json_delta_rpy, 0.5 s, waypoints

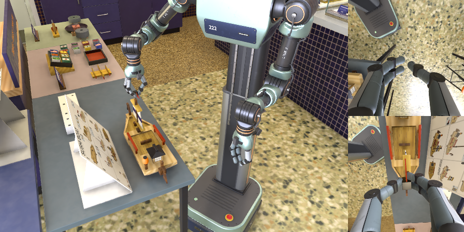R 341 -345 290, 4 0 -100, 88 -47 3, 9, tips 0 -14 145, 12 7 146, -12 16 146. L 381 215 194, 0 0 -100, 45 89 0, 5, tips 0 12 146, 12 -10 146, -12 -11 146. Base. Camera 1190 508 1024, -64 -48 -59, -59 81 -2

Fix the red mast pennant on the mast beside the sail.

{"right": {"position": {"x": 3.3, "y": -0.2, "z": -2.4}, "rotation": {"roll": -0.2, "pitch": -0.1, "yaw": -0.3}, "grip": 0.00, "thumb": {"thumb_x": 0.0, "thumb_y": 22.3, "thumb_z": -11.2}, "index": {"index_x": 0.0, "index_y": -17.9, "index_z": -8.9}, "middle": {"middle_x": 0.0, "middle_y": -18.8, "middle_z": -7.9}}, "left": {"position": {"x": -0.3, "y": -0.5, "z": 0.0}, "thumb": {"thumb_x": 0.0, "thumb_y": 0.1, "thumb_z": -0.2}, "index": {"index_x": 0.0, "index_y": -0.8, "index_z": -0.8}, "middle": {"middle_x": 0.0, "middle_y": 0.3, "middle_z": -0.8}}, "base": {"forward": 0.0, "left": 0.2, "turn_left": 0.0}}
